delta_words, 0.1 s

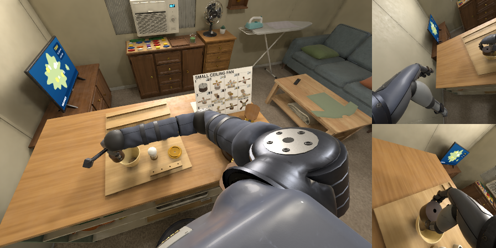R -325 597 314, -1 100 0, -78 -1 62, 48, tips 15 15 124, 24 77 126, 6 78 125, -10 42 56, -22 41 51. L -465 278 -37, 0 100 0, 64 0 -77, 96, tips 15 12 123, 21 -106 124, 4 -106 125, -13 -107 122, -28 -104 102. Base. Head -40 50. Camera 761, 0 77 64, 100 0 0

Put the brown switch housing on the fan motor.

R right 62 up 13 away 15 tipnear 1 cw 8 close 15t501517497i499491499m500491498r500500500l501499501 L right 1 tipaway 0 B500500500 E500500
